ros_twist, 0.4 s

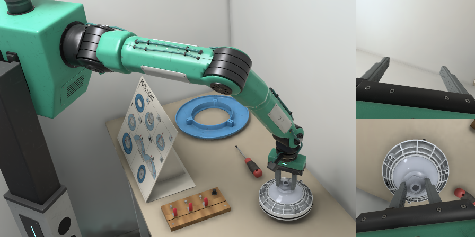R 248 -755 100, 0 0 -100, 0 100 0, 39. L 413 -60 407, 57 -78 26, 14 -23 -96, 110. Base. Camera -864 -1083 1202, 69 44 -58, 47 -88 -10

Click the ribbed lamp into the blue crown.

right_twist: {linear: {x: 0.000, y: 0.001, z: 0.062}, angular: {x: 0.00, y: 0.00, z: 0.00}}
right_gripper: {position: 0.000}
left_twist: {linear: {x: -0.001, y: 0.001, z: 0.000}, angular: {x: 0.00, y: 0.00, z: 0.00}}
left_gripper: {position: 0.110}
cmd_vel: {linear: {x: 0.000, y: 0.000}, angular: {z: 0.000}}
